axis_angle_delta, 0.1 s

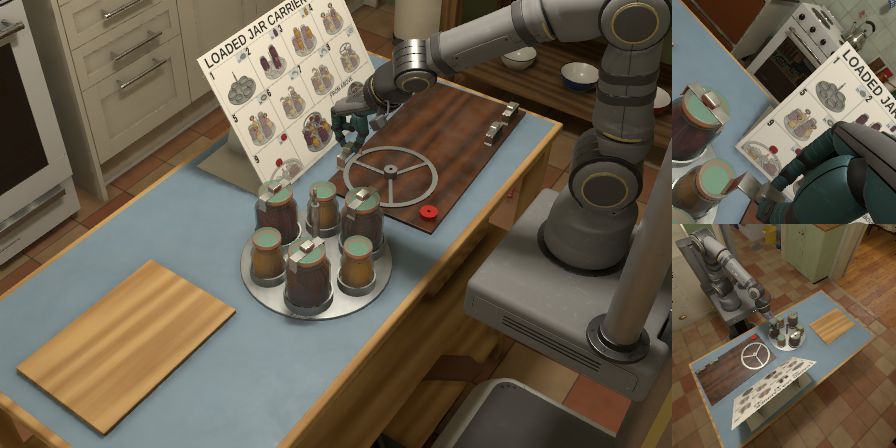R 454 111 994, 1 0 -100, 100 -1 1, 4, tips 13 27 104, 13 51 105, 6 37 54. Base. Camera -148 986 1816, 42 -59 -69, -81 -59 0

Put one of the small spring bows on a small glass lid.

position: -5.4 5.2 -0.3; rotation: -0.04 0.02 -1.00 1.0; gripper: 0.0; thumb: 0.1 1.3 -0.5; index: 0.2 -1.3 -0.5; middle: 0.0 0.0 0.1
